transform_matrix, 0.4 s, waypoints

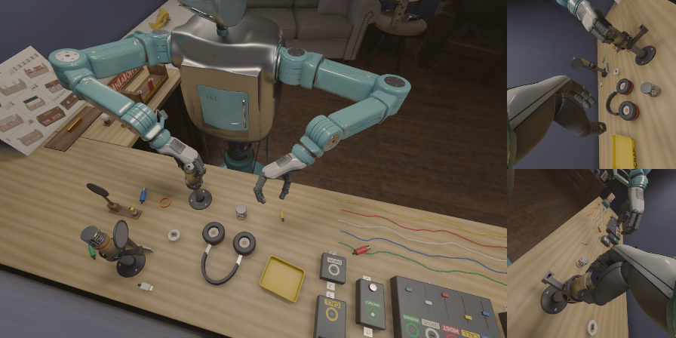R 437 -11 189, 0 0 -100, 11 99 0, 32, tips 15 22 125, 21 69 125, 4 70 126. L 487 268 231, 39 2 -92, -44 88 -17, 42, tips 15 -18 125, 21 -75 126, 4 -76 125. Base. Camera 834 302 823, -58 -15 -80, -26 97 0
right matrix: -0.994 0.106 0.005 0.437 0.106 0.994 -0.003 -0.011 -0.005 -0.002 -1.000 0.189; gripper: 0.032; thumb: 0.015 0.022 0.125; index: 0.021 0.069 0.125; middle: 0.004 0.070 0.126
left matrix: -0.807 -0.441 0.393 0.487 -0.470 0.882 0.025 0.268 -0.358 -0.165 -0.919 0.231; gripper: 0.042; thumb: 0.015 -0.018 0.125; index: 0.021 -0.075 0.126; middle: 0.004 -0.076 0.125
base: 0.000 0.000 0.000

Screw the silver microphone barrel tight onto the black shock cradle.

right matrix: -0.738 0.675 -0.002 0.437 0.675 0.738 -0.002 -0.010 0.000 -0.003 -1.000 0.189; gripper: 0.018; thumb: 0.016 0.040 0.120; index: 0.020 0.056 0.122; middle: 0.005 0.062 0.123
left matrix: -0.808 -0.440 0.392 0.487 -0.470 0.882 0.022 0.267 -0.355 -0.166 -0.920 0.231; middle: 0.005 -0.076 0.125
